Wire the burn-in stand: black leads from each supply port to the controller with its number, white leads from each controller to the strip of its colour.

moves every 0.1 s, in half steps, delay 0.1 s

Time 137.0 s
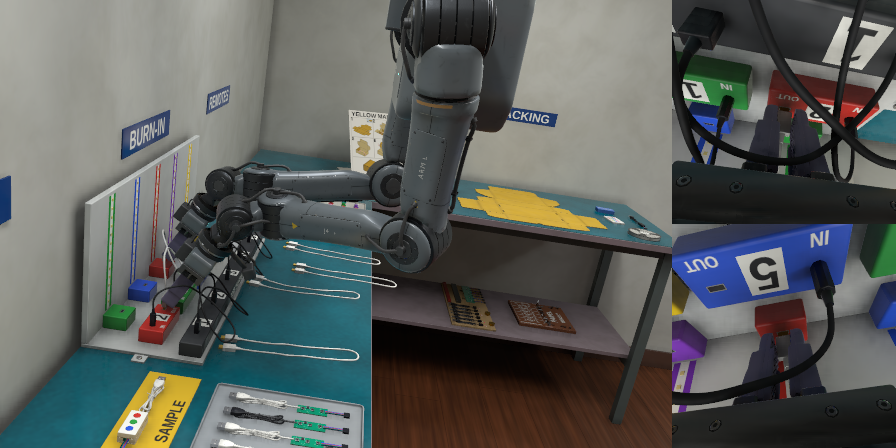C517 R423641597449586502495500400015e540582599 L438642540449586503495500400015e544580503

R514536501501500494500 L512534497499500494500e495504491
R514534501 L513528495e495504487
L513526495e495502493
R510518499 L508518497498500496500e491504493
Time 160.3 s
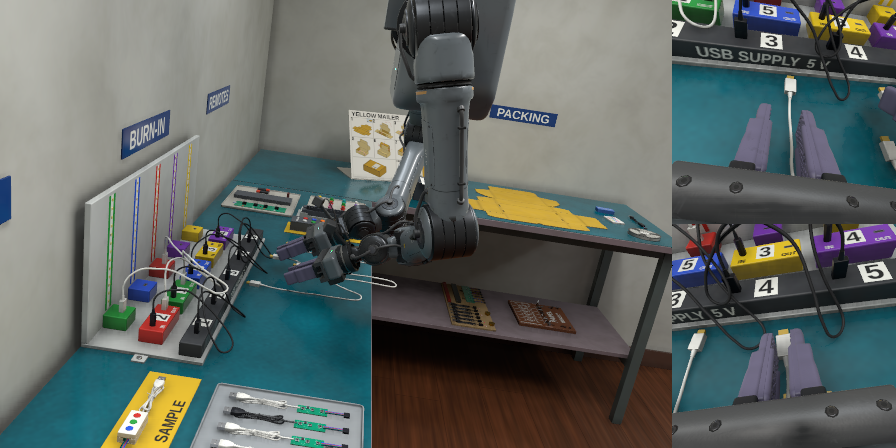C517 R483645634414550496496500600015e568566689 L492644598415550517519499598027e559580518

R502500504500496500500
hold
hold
L473500509500498500500
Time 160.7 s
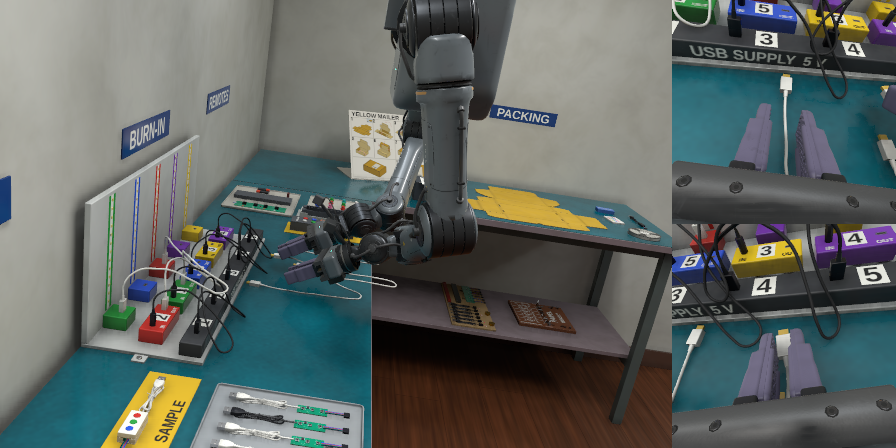C517 R483645635414550493492500600015e567564693 L492645599415550516519500598027e559580522

L444502514500496500500
L430504515500494500500
R498500500 L436510511500494500500
L451522509502494500500
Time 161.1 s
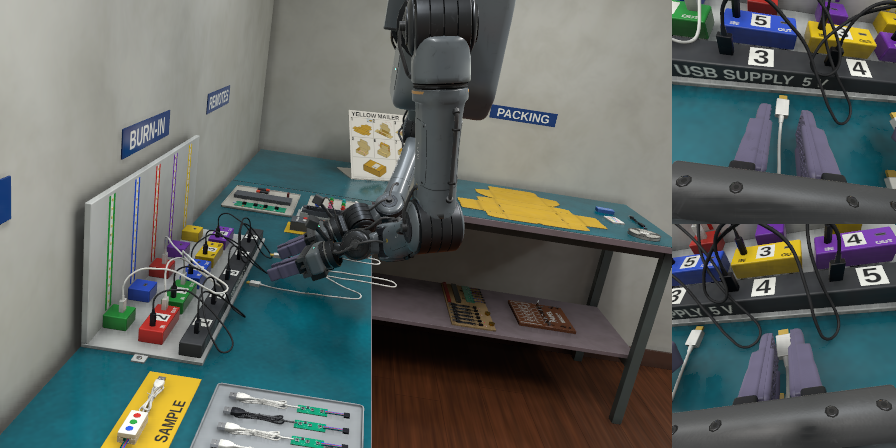C517 R483645635414550493492500600015e567564693 L480645602414550513515500599027e554581526

L463532504
L478530502500498498500
L490520501
L498510500
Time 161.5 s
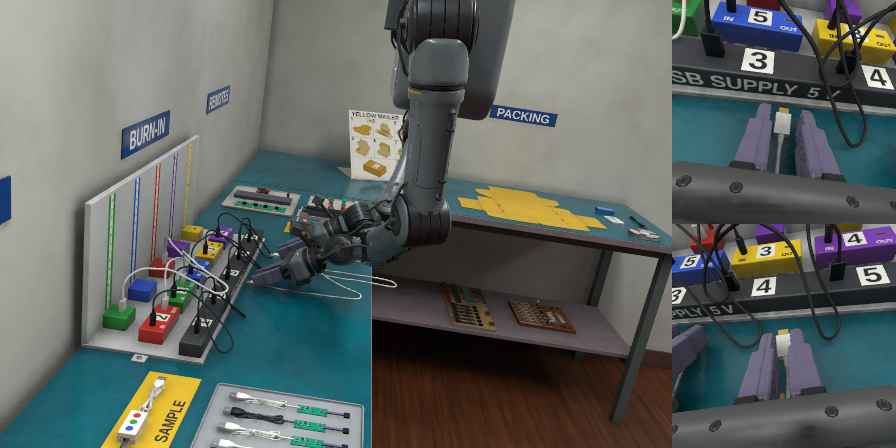C517 R483645635414550493492500600015e567564693 L473652603414550511513500599027e549581533

hold
L500502500500500500473
hold
hold
hold
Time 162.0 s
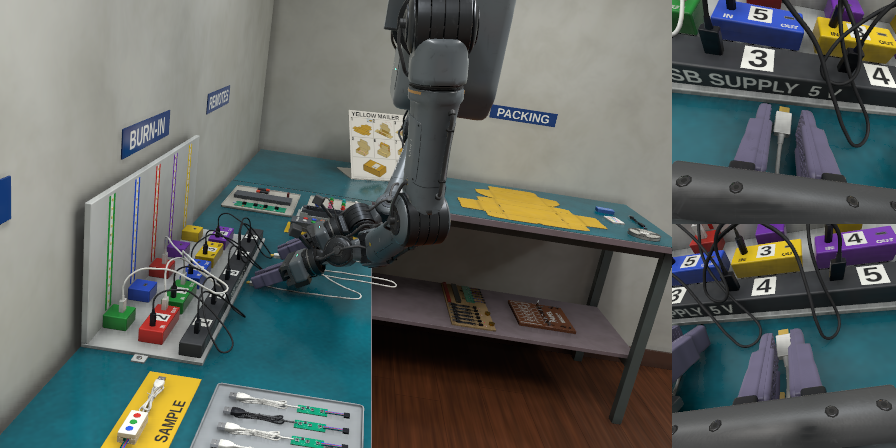C517 R483645635414550493492500600015e567564693 L473652603414550511512500599022e549581534

hold
hold
hold
hold
R500488500 L502490500
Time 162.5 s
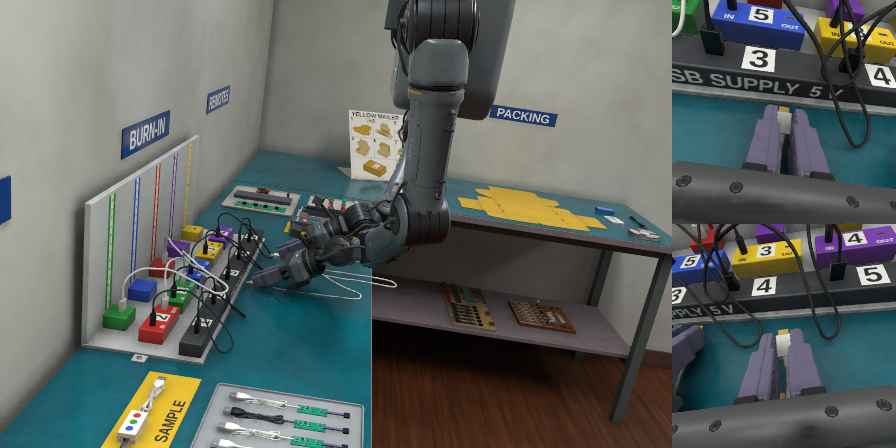C517 R483645635414550493492500600015e567564693 L473652603414550511512500599015e549581534

R502472496496502500500 L502474498
R505450492480512498500 L505450494510494499500
R505434490458524498500 L507434493524486497500
R501428488434540495500 L505426492547472495500
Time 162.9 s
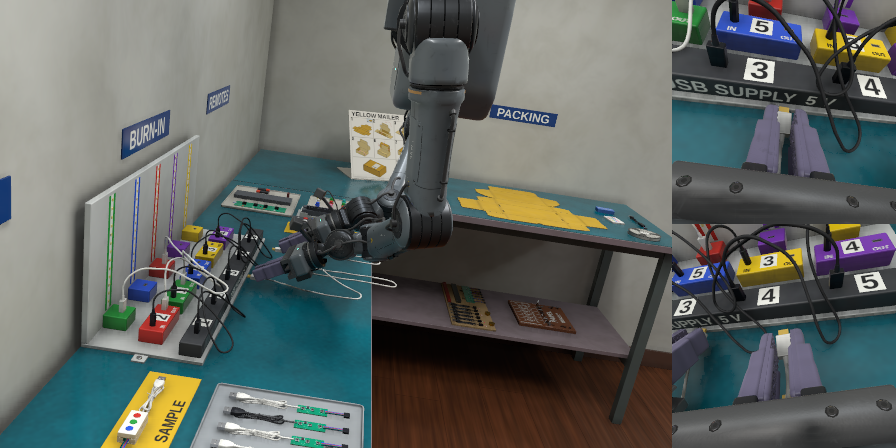C517 R484639634414550493496507600015e568562695 L473646602414550511511496599015e550581530

R492428485414550493500e517488506 L503424490567460493500e532496479
R474438475406554492500e509500495 L496426485577454492500
R457452469404556492500e504516478 L482432478579452492500
R444470464404556492500 L467444470579452490500
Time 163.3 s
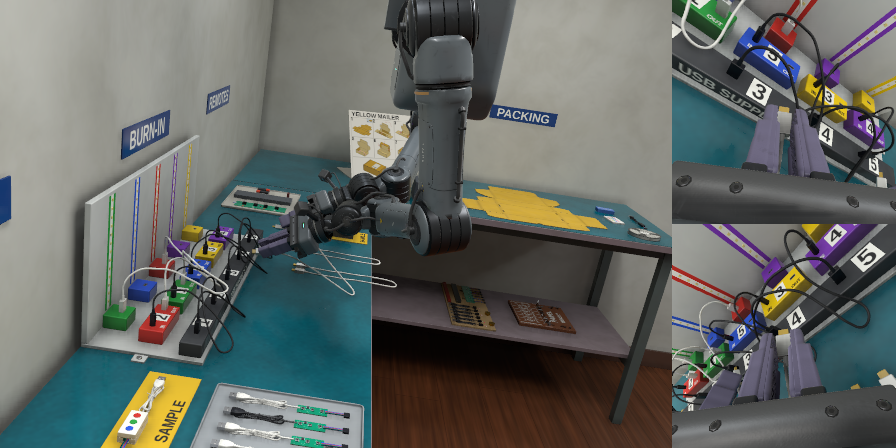C517 R481623631414550493530561573015e572559696 L474629600414550511483452586015e558580524

R435484465404556492500 L454458463581454491500
R433492465404556492500 L444474460581454493500
R433494465404556492500 L440488457581452491500
R433494465404554492500 L438494459581452491500
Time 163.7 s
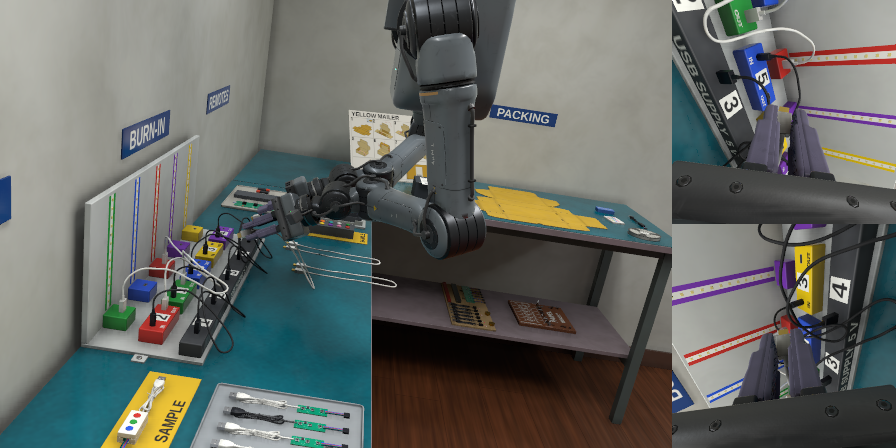C517 R468619623414550494551586496015e571567686 L464620592414550511455416531015e562580521

R433494465404554492500 L436494459581452491500
R431494465404556492500 L436496457581452491500
R433496465407556490500 L438496455581452491500
R435504467418558477500 L438494457583454491500
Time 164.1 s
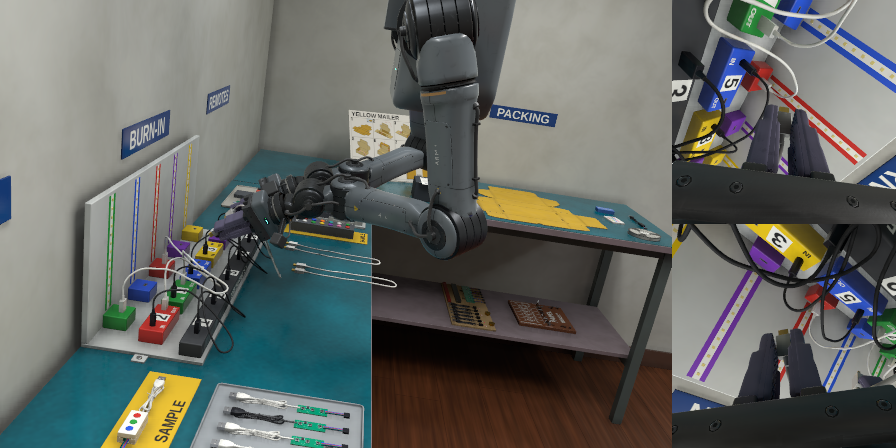C517 R452618615414550494536552422015e568575671 L449619583414550511450423459015e562580522

R437514469434556463500e452532388 L438494459584452489500
R443532470460542456500e430524398 L436496457578450482500
R456550477485524454500 L436502459571450475500
R471562485497514455500 L442518462550458467500
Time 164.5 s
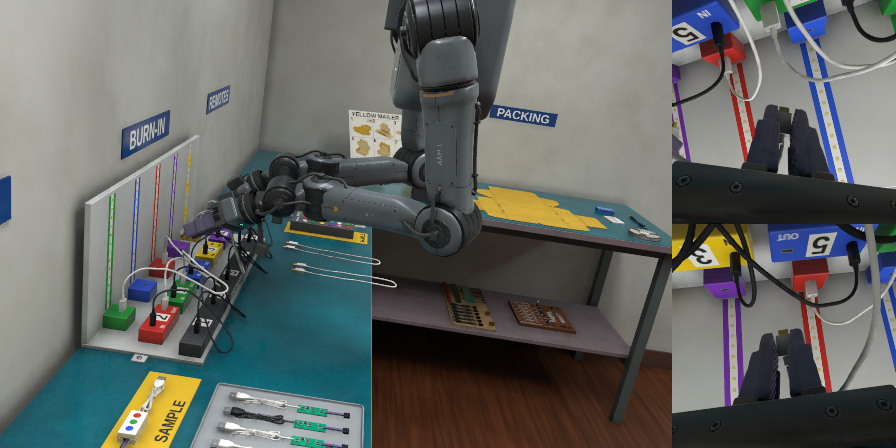C517 R438621608426567498504502400015e558581648 L435618574415552510471470409015e560580528

R485566490500510460500 L449534464528470461500e428506535
R493556493501506474500 L461548474510482459500e415508509
R497542494 L472562481500490460500e417504507
R510524497500500498500 L485566488498494464500
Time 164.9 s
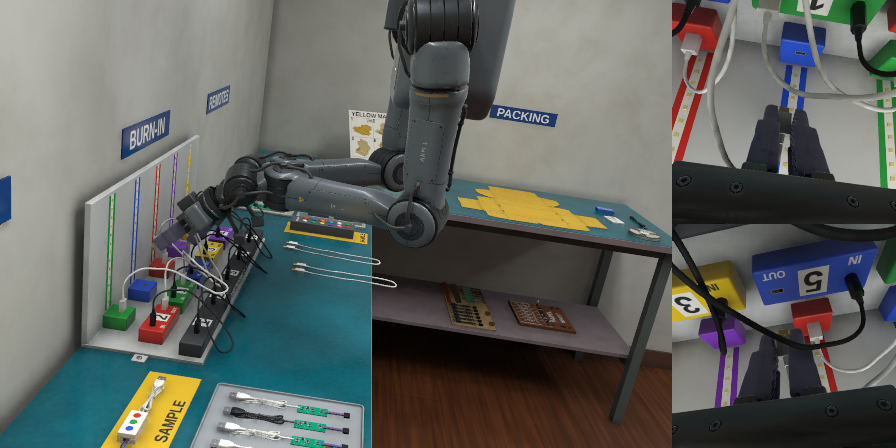C517 R434635605448585503495500400015e543582637 L424625566431572506491500400015e546581536

R524510501 L494560495499496468500
R532502501 L498544498500498482500
R534502500 L498528498499498494500e487500493
R522500498
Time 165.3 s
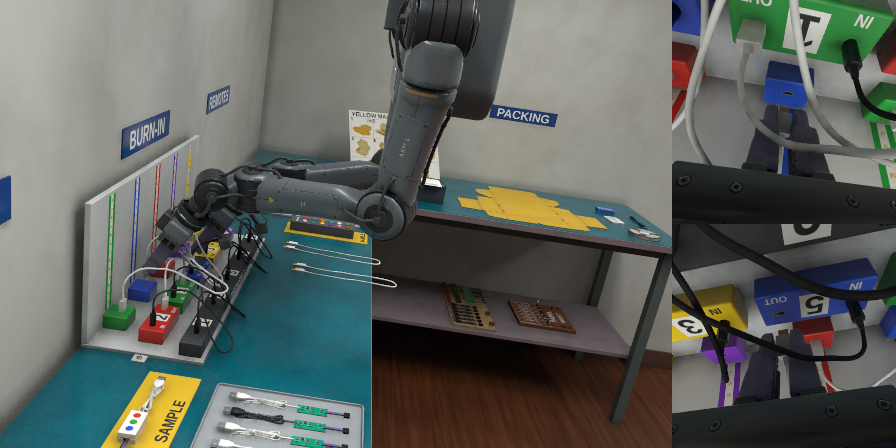C517 R438638605449586503495500400015e547582637 L421637564448586503495500400015e534580539

R506500499 L500502498
hold
hold
R500508502 L500506498
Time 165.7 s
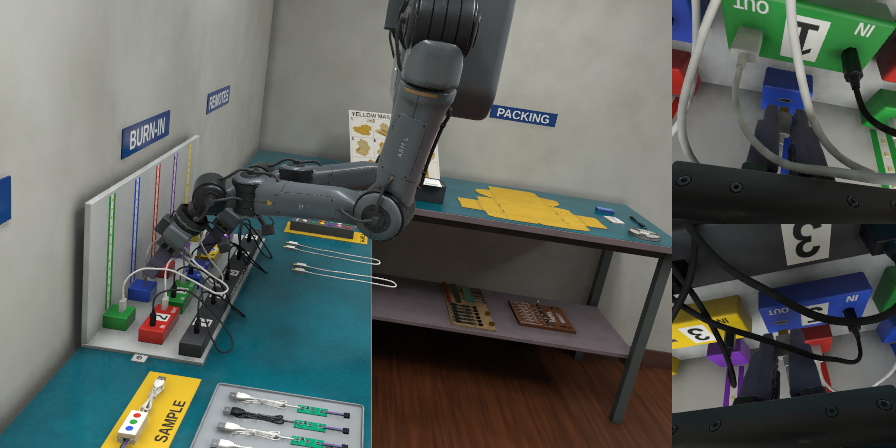C517 R441638605449586503495500400015e549582637 L421639564449586502496500400015e533580538

R500514502 L500512498
R502514502 L500514500
R502512500 L502512500
R504512500 L502512500
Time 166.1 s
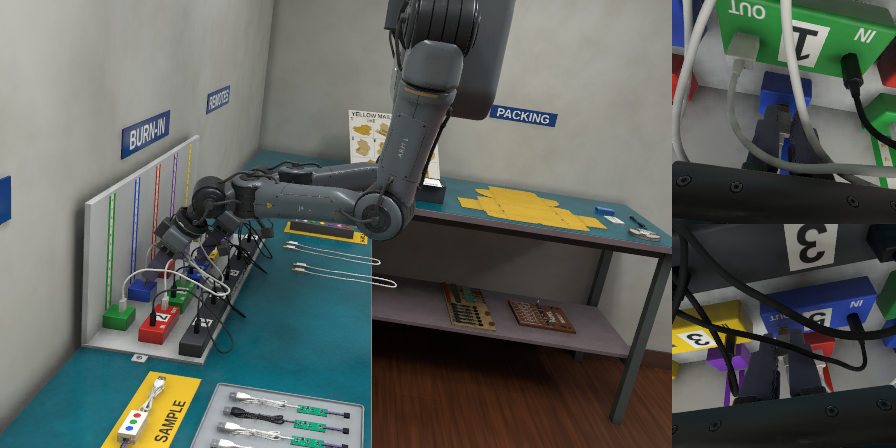C517 R441640605449586503495500400015e549582637 L421641564449586502496500400015e533580538

R504516500500500498500 L504518500500500498500
R508528503501500494500 L508528499500500496500
R512534503 L512534497501500494500
R514528503501500494500 L514530498
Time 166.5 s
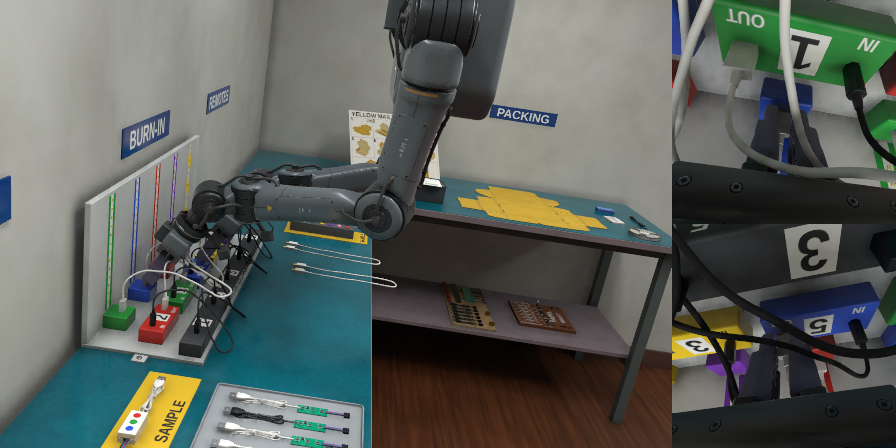C517 R441643605449586502495500400015e550582637 L421643564449586503496500400015e534580538

L514528498499500494500
R510518503501500494500 L510520497498500496500
R506510501500500496500 L504510498
R502502500500500498500 L502504498498500498500
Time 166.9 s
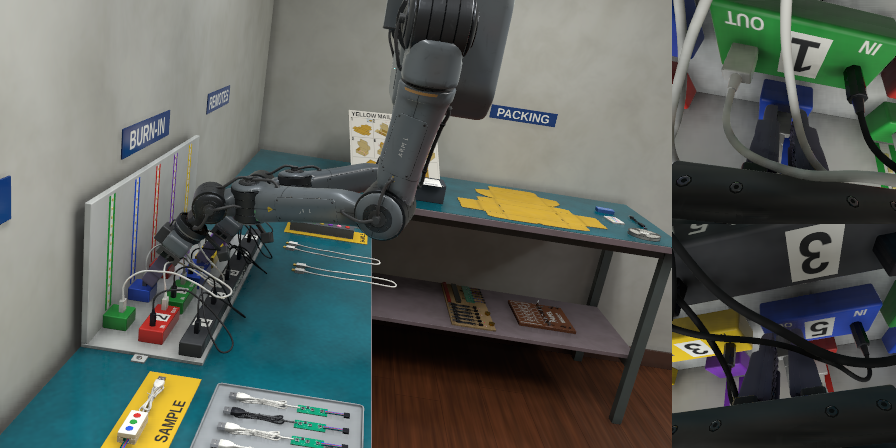C517 R441643605448585502495500400015e550582637 L421643564448585503496501400015e534580538

R500498500 L498498500
R500496500500500500500 L498498500500500500500
hold
hold
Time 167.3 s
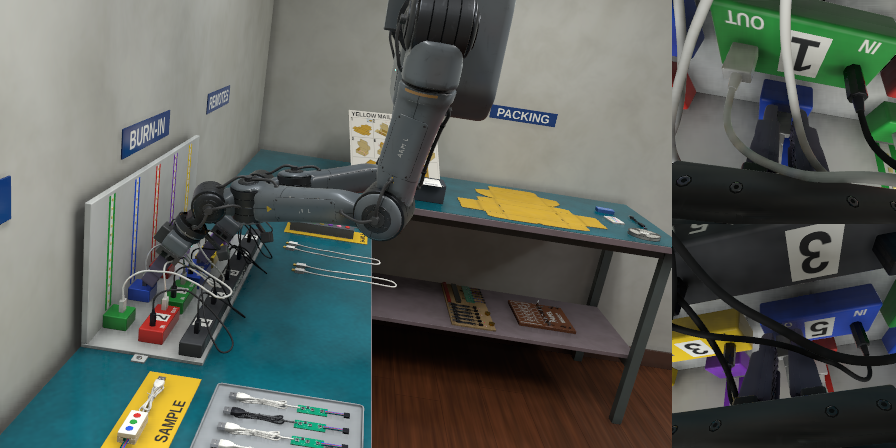C517 R441643605449586502495500400015e549582637 L421643564449586503496500400015e533580538

hold
hold
R500496500500500500512 L498498500500500502512
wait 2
R500498500
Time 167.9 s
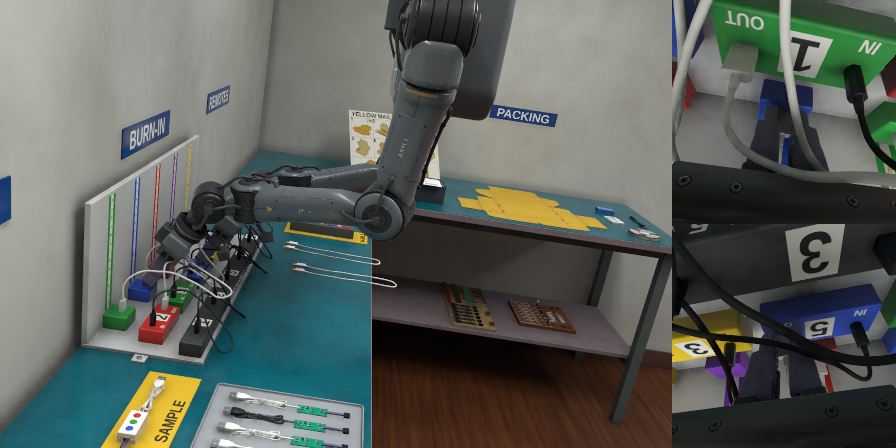C517 R441643605449586502495500400019e549582636 L421643564449586503495500400015e533580538

hold
hold
R502492500 L504492498
R506478501 L508474499
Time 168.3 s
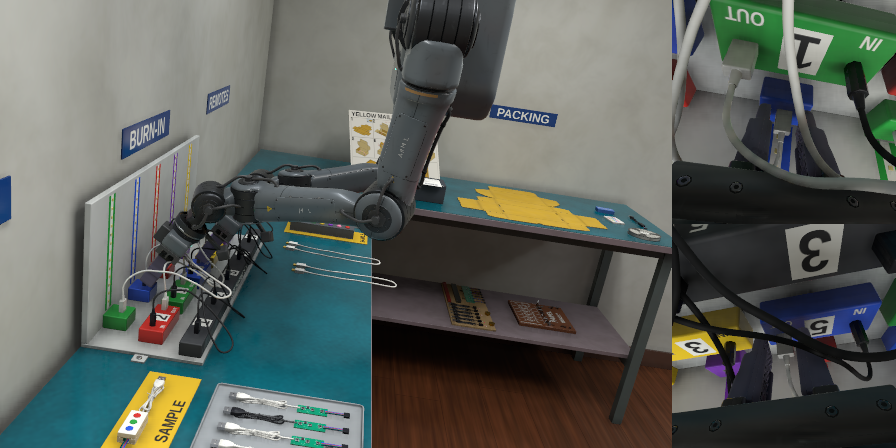C517 R441642605448586502495500400027e549582637 L421643564448586503496500400027e533580538

R512458499501498510500 L516450500499500508500
R520434498501494524500 L526422501499500524500
R532424501500490534500 L544412503500500534500
R542424506500486540500 L561418509500502540500
